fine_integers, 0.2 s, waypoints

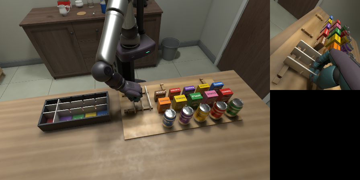R 501 -217 60, 0 0 -100, 34 94 0, 0, tips 15 38 124, 24 53 125, 7 53 125, -10 40 61, -21 40 55. Base. Camera 905 -419 623, -59 31 -74, 49 87 -3
50111,-21701,5996,5386,30936,49,0,1507,3842,12391,2434,5258,12516,660,5262,12529,-951,3985,6073,-2059,3977,5474,0,0,0

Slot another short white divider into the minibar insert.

49771,-22545,9834,5588,30903,44,0,1597,4701,12100,2318,4930,12428,601,4900,12362,-956,3985,5902,-2068,3950,5304,1,2,0
